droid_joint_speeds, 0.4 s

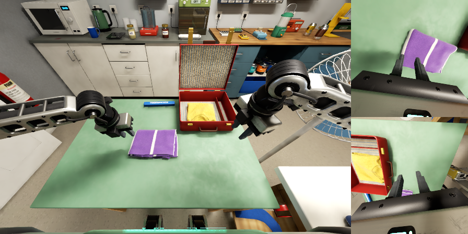R joints 59 60 -58 131 -103 101 139, 350 -221 191, 10 0 -100, -96 -28 -9, 34. L joints 69 60 -86 122 -114 72 70, 392 201 108, 19 -12 -97, 8 -99 14, 28. Torso joints 456. Base. Head 0 49. Camera 118 0 527, 66 0 -75, 0 -100 0

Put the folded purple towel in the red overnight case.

[0.00, 0.04, 0.02, -0.01, 0.01, -0.01, -0.04, 0.69, -0.03, 0.03, -0.01, -0.07, 0.01, -0.14, -0.32, 0.74, 0.000, 0.000, 0.000, 0.000, 0.00, 0.00]
